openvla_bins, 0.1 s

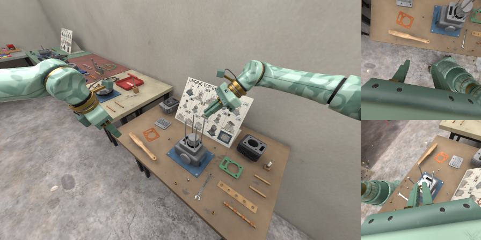R 110 -31 541, -67 59 46, -8 -67 74, 9. L -238 33 475, 18 60 78, 72 46 -52, 55. Base. Head 0 41. Camera 640, 0 -75 -66

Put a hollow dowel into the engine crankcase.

127 129 129 128 127 127 0 128 128 128 128 128 128 128 128 128 128 128 128
